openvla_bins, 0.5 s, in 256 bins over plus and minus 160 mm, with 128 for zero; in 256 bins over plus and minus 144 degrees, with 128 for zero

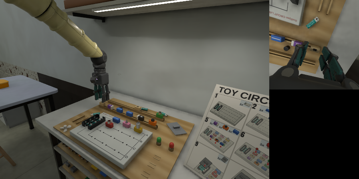R -192 46 824, -1 94 34, -82 -20 53, 46. Camera 1213, 1 -94 -35

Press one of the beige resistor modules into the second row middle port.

127 132 133 128 128 128 105
